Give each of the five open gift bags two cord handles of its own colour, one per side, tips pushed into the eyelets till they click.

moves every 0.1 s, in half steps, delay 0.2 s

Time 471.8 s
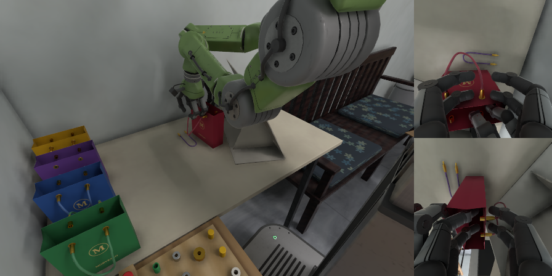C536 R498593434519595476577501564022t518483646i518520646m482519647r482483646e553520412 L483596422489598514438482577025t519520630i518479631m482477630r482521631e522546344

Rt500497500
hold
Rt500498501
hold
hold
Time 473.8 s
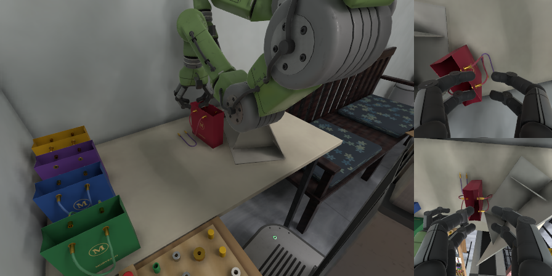C536 R500554445504598479579509560030t518477647i518523646m482523647r482477647e560507414 L488582412494599511404498471025t519520630i518480631m482480630r482520630e523546341

R568436576510508514500 L538504507506458502500
R586466578511506512500 L526502504504472500500
R598498577511504509500 L513500501
R604524568508504505500
R604546556505504503500 L501500498500500500500
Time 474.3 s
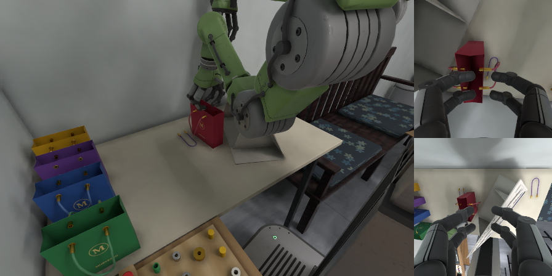C536 R516537465488599488582516555030t518477647i518523646m482523647r482477647e572499418 L497584415489599513422500437025t519520630i518480631m482480630r482520630e527549338

R600560544
R593572533501502498500
R585578526502502494500
R578578523503502492500
R569574525505502492500
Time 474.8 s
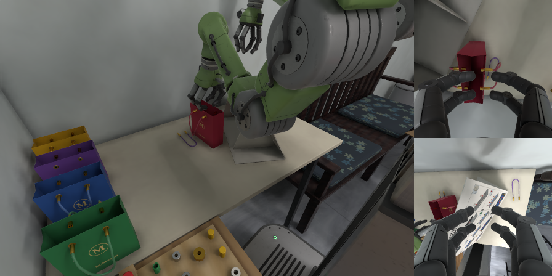C536 R543552478486599492583516554030t518477647i518523646m482523647r482477647e587508418 L498584415489599513423500437025t519520630i518480631m482480630r482520630e527549338

R562570522505502492500
R560566521505502492500
R560564521505502492500
R558564520505500492500e514520500
R557564522507500493500
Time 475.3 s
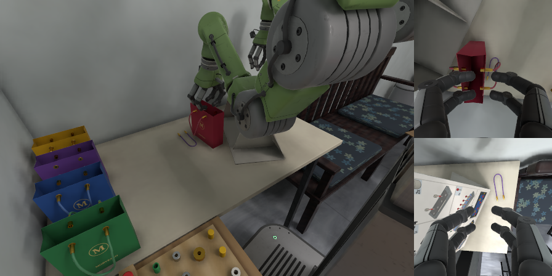C536 R561572485493600495585509553030t518477647i518523646m482523647r482477647e593518417 L498584415489599513423500437025t519520630i518480631m482480630r482520630e527549338

R552558519506502494500
R543546515506502494500
R529530511 L499498497
R514512504502500497500
hold
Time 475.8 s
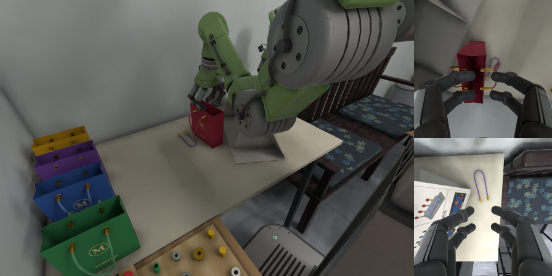C536 R574587491499600499585501552030t518477647i518523646m482523647r482477647e597524417 L498584415489599513423500437025t519520630i518480631m482480630r482520630e527549338

hold
hold
R499498497
hold
hold
hold
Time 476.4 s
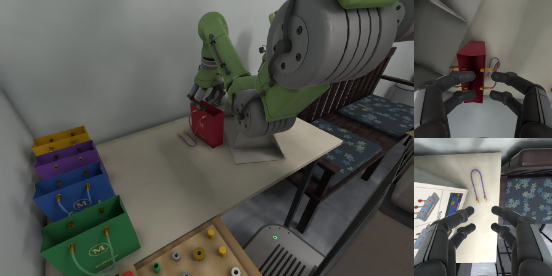C536 R575588491500600500585500552030t518477647i518523646m482523647r482477647e598525417 L498584415489599513423500437025t519520630i518480631m482480630r482520630e527549338

R498498496 L498500496
hold
hold
R500496496
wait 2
Rt500494502i500506503m500506502r500494502
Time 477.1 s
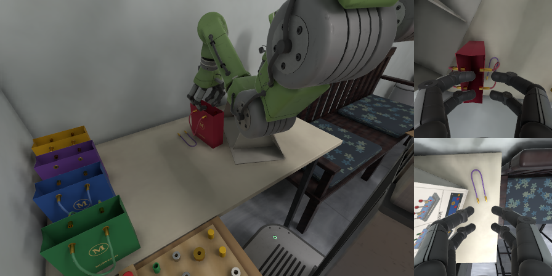C536 R575588491500600500585500552030t518477647i518523646m482523647r482477647e597525417 L497584415489599513423500437025t519520630i518480631m482480630r482520630e527549338

Rt500478504i500522505m500522504r500478504
Rt500465502i500538502m500539502r500461502
Rt500461498i500542498m500542498r500457498
Rt500473496i500530495m500530495r500469495
Rt500483496
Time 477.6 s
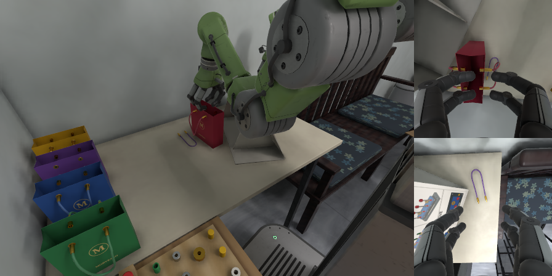C536 R575588491500600500585500552086t518449651i518551651m482552651r482449651e598525417 L497584415489599513423500437025t519520630i518480631m482480630r482520630e527549338

Rt500493498i500506498m500506498
hold
hold
Rt500504500i500498500m500497500r500503500 L500506496t500498500i500502500m500502500r500498500
Rt500513500i500492500m500491500r500509500 L500514496502502501500t500496500i500505500m500505500r500495500
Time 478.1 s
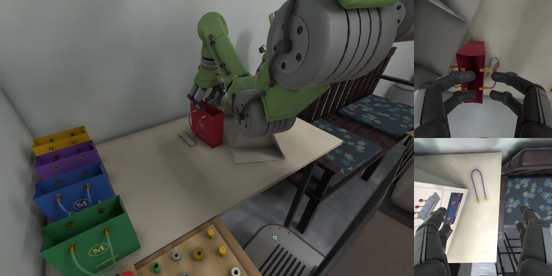C536 R575588491500600500585500552126t518426646i518574647m482574646r482426646e598525417 L497584415489599513423500437025t519520630i518480631m482480630r482520630e527549338

Ri500488500m500488500r500513500 L499524494t500496500i500505500
Rt500510500i500489500m500489500r500512500 L500532496t500496500i500505500m500505500r500495500
Rt500506500i500489500m500489500r500512500 L499534497500502500500t500497500i500505500m500505500r500495500
Rt500505500i500489500m500489500r500512500 L499532497t500497500i500505500m500505500r500495500
Rt500504500i500489500m500489500r500512500 L499526497t500497500i500505500m500505500r500495500
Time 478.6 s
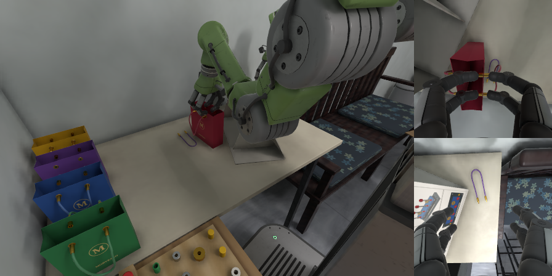C536 R575588491500600500585500552104t518440647i518561647m482560647r482440647e598525417 L497590414489599513422500437014t519515630i518485631m482485630r482514631e528550336

Rt500505500i500489500m500489500r500512497 L501520498t500496500i500505500m500505500r500495500
Rt500507500i500489496m500488495r500512492 Lt500496500i500505500m500505500r500495500
Rt500508500i500489492m500488491r500513487 L500502496t500496500i500505500m500505500r500495500
Rt500509499i500488486m500488485r500512487 Lt500496500i500504500m500501500r500500499
Rt500509494i500489487m500490488r500504493 Lt500496500i500500499m500500499r500500499
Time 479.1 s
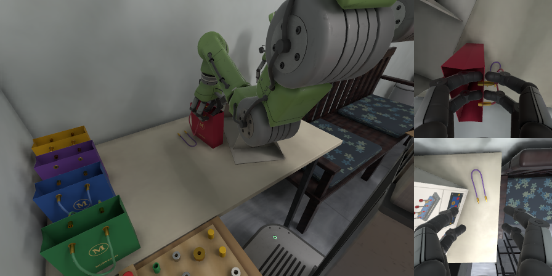C536 R575588491500600500585500552077t518449647i518543645m482542644r482461641e598525417 L497595415489599513421500438002t519510631i518492631m482492631r482508631e528551335

Rt500509491i500496493m500497493r500503496 Lt500499499i500504498m500504498r500496498
Rt500509489i500497497m500498498 L499498497t500496497i500510494m500510495r500489495
Rt500510491i500500499m500498499r500500499 L499484497t500493494i500515490m500514491r500485491
Rt500506500i500495498m500493498r500504499 L493470496500496500500t500492494i500515490m500515491r500485491
Rt500496504i500499500m500499500r500501500 L473464497502482501500i500514491
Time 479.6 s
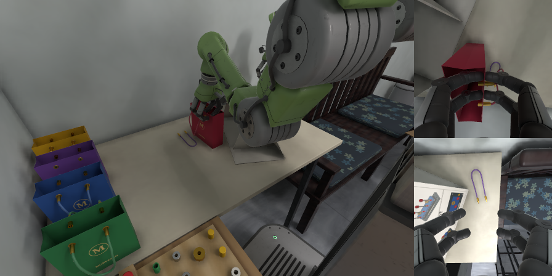C536 R575588491500600500585500552050t518465636i518531631m482531631r482470630e598525417 L497595414489599513422500438000t519508630i518494631m482494631r482507631e528551335

Rt500499499 L450466497502466501500
Rt500503493 L430478498500452500500r500485490
Rt500503496i500497499m500498499r500503499 L419492501500440500500
Rt500505498i500490497m500491497r500509497 L415500503500436500500
Rt500499500i500500499m500501500r500500501 L413500502500436500500
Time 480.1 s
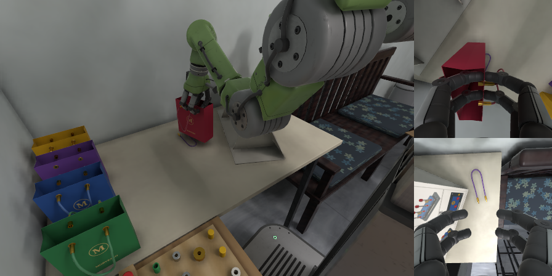C536 R575588491500600500585500552044t518469632i518530631m482529631r482471630e598525417 L485588414486598510442500418000t519507630i518494630m482494631r482507631e525549339

Rt500501498i500503501r500496501 L413498502502436501500
R501500498 L416498501501436503500
R500510500 L416498501501436503500
R499522502499498502500 L415498500502436501500
R498534503498496503500i500501500 L413500502502438501500
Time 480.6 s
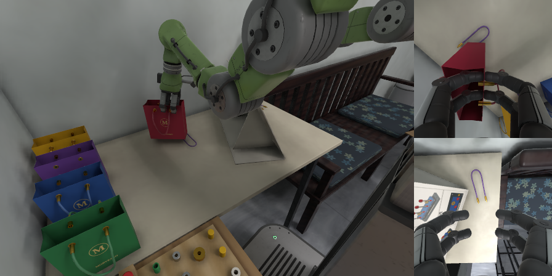C536 R575588491500600500585500552042t518471630i518529631m482529630r482471630e598525417 L462589415483599500499500400000t519507630i518494630m482494631r482507631e514544350

R498544506501494503500 L418502502500440500500
R500548507501494503500 L436516500500450500500
R500548507499496502500 L456528498502466501500
R500546507499496502500 L478530498501482503500
R500546504500494504500 L496522500
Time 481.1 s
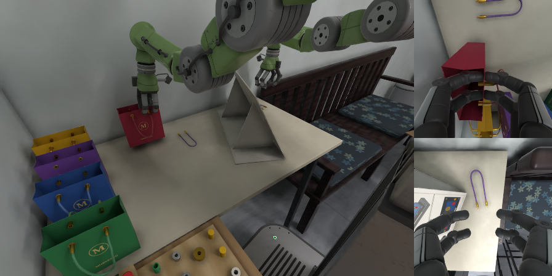C536 R574599493498600498583503556043t518471630i518530631m482529630r482470630e597527420 L441592416486599491549499413000t519507630i518494630m482494631r482507631e500533361

R500546507500494504500 L504512498
R500548507501496503500 L504504498502502501500
R497548508501496503500
R496546507501494503500
R498538506
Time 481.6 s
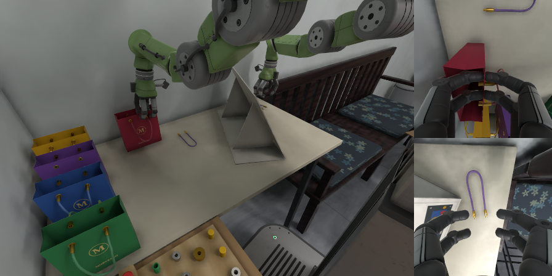C536 R574613496496600496581506559043t518471630i518530631m482529630r482470630e596530425 L439596416485598490554500416000t519507630i518494631m482494631r482507631e498531362

R501528503499498502500 L502502497
R499512502
hold
R499498497
hold
